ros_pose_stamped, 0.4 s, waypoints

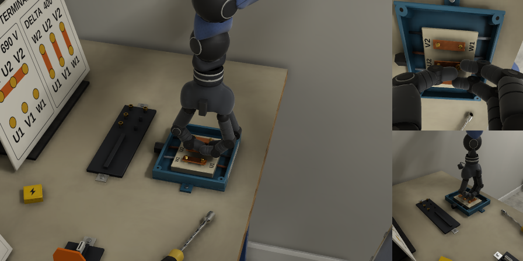R 651 -182 834, -2 3 -100, -89 -45 0, 0, tips 0 -11 159, 15 13 162, -15 1 156. Base. Camera -25 680 1718, 50 -62 -60, -77 -64 2
pose: {position: {x: 0.6512, y: -0.1816, z: 0.8338}, orientation: {x: -0.850, y: 0.526, z: 0.018, w: 0.009}}
gripper: {position: 0.0000}
thumb: {thumb_x: 0.0000, thumb_y: -0.0114, thumb_z: 0.1592}
index: {index_x: 0.0152, index_y: 0.0130, index_z: 0.1616}
middle: {middle_x: -0.0152, middle_y: 0.0008, middle_z: 0.1560}
base: {forward: 0.0000, left: 0.0000, turn_left: 0.000}

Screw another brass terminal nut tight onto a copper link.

pose: {position: {x: 0.6555, y: -0.1806, z: 0.8318}, orientation: {x: -0.590, y: 0.807, z: 0.014, w: 0.015}}
thumb: {thumb_x: 0.0000, thumb_y: 0.0028, thumb_z: 0.1493}
index: {index_x: 0.0152, index_y: -0.0036, index_z: 0.1520}
middle: {middle_x: -0.0152, middle_y: -0.0033, middle_z: 0.1533}
base: {forward: -0.0003, left: 0.0005, turn_left: 0.000}
